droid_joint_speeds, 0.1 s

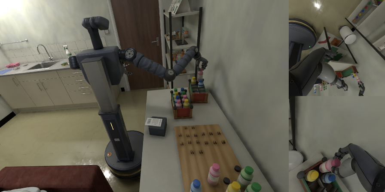R joints -36 54 71 83 41 -78 23, 222 -810 1033, 0 0 -100, 37 -93 0, 20, tips 15 29 124, 24 64 125, 6 64 125, -10 42 56, -22 42 51. L joints 68 10 -85 46 -46 68 -89, 575 -93 972, -28 -96 7, 9 5 99, 96, tips 15 12 123, 21 -106 124, 4 -106 125, -13 -107 122, -28 -104 102. Torso joints 772. Base. Camera -978 -420 1572, 83 11 -54, 5 -99 -13

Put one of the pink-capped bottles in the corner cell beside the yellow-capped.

[0.02, -0.01, -0.04, -0.01, -0.01, 0.03, 0.02, 0.94, 0.000, 0.000, 0.000, 0.000, 0.000, 0.000, 0.000, 0.000, 0.000, 0.000, 0.000, 0.000, 0.000, 0.000, 0.000, 0.00, 0.00, 0.00, 0.00, 0.00, 0.00, 0.00, 0.00, 0.000, 0.000, 0.000, 0.000, 0.000, 0.000, 0.000, 0.000, 0.000, 0.000, 0.000, 0.000, 0.000, 0.000, 0.000, 0.000, 0.000, 0.000, 0.00]
